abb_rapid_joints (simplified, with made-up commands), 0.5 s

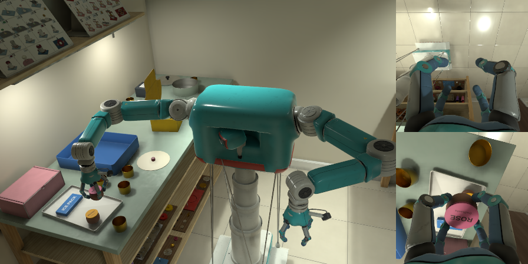R joints 31 88 -32 94 91 -87 48, 404 -546 151, 0 0 -100, 82 -57 0, 52, tips 0 -33 123, 32 0 123, 0 32 123, -33 0 123. L joints 75 67 -70 111 -88 86 104, 434 268 170, -1 0 -100, 72 69 0, 68, tips 0 41 123, 41 0 123, 0 -40 123, -40 0 123. Torso joints 459. Base. Camera 1274 291 1084, -79 -32 -52, -33 94 -8
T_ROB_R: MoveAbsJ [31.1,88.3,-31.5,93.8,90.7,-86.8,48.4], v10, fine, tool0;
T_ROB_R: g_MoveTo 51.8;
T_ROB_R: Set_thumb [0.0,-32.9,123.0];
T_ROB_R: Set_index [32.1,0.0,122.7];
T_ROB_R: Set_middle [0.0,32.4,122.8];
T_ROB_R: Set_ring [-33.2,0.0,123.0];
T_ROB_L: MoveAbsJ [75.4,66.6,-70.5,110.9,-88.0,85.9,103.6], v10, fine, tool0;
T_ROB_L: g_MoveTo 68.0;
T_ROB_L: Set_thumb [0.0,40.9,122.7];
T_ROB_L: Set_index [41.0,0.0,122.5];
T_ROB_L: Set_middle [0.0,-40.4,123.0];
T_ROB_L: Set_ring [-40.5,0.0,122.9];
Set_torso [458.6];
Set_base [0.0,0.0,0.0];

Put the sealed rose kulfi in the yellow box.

T_ROB_R: MoveAbsJ [30.9,88.7,-31.4,94.1,90.8,-86.6,48.5], v200, fine, tool0;
T_ROB_R: g_MoveTo 37.1;
T_ROB_R: Set_thumb [0.0,-20.9,119.4];
T_ROB_R: Set_index [16.1,-1.0,117.7];
T_ROB_R: Set_middle [-1.0,16.3,117.8];
T_ROB_R: Set_ring [-16.2,-1.0,117.0];
T_ROB_L: MoveAbsJ [75.4,66.8,-70.5,111.2,-88.1,85.9,103.8], v200, fine, tool0;
T_ROB_L: g_MoveTo 68.1;
T_ROB_L: Set_thumb [0.0,41.3,122.6];
T_ROB_L: Set_index [41.7,0.0,122.3];
T_ROB_L: Set_middle [0.0,-40.6,122.8];
T_ROB_L: Set_ring [-40.8,0.0,122.9];
Set_base [-75.5,0.0,0.0];
